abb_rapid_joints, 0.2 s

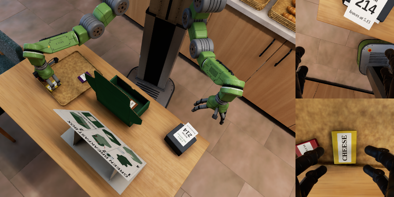R joints 24 26 24 49 136 125 37, 570 -411 55, -1 0 -100, 24 97 0, 65, tips 18 -41 146, 18 41 146, -18 40 146, -18 -40 146. L joints 35 -21 85 53 111 158 166, 405 426 173, 0 0 -100, 0 -100 0, 126, tips 18 74 147, 18 -74 147, -18 -74 147, -18 74 147. Torso joints 734. Base. Camera 966 220 1084, -47 -10 -88, -41 90 12
T_ROB_R: MoveAbsJ [23.6,26.3,24.2,49.5,136.3,124.8,36.7], vmax, fine, tool0;
T_ROB_R: g_MoveTo 65.1;
T_ROB_R: Set_thumb [18.4,-40.6,146.5];
T_ROB_R: Set_index [18.4,40.6,146.4];
T_ROB_R: Set_middle [-18.4,40.4,146.2];
T_ROB_R: Set_ring [-18.4,-40.5,146.4];
T_ROB_L: MoveAbsJ [35.4,-21.1,84.8,52.7,111.3,158.0,165.9], vmax, fine, tool0;
T_ROB_L: g_MoveTo 126.1;
T_ROB_L: Set_thumb [18.4,74.0,146.6];
T_ROB_L: Set_index [18.4,-74.1,146.5];
T_ROB_L: Set_middle [-18.4,-74.1,146.5];
T_ROB_L: Set_ring [-18.4,74.1,146.5];
Set_torso [734.3];
Set_base [0.0,0.0,0.0];

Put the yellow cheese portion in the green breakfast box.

T_ROB_R: MoveAbsJ [23.5,26.9,20.9,49.1,139.3,119.5,39.8], vmax, fine, tool0;
T_ROB_R: g_MoveTo 65.2;
T_ROB_R: Set_thumb [18.4,-40.7,146.5];
T_ROB_R: Set_index [18.4,40.4,146.3];
T_ROB_R: Set_middle [-18.4,40.3,146.2];
T_ROB_R: Set_ring [-18.4,-40.8,146.4];
Set_base [0.1,0.0,0.0];
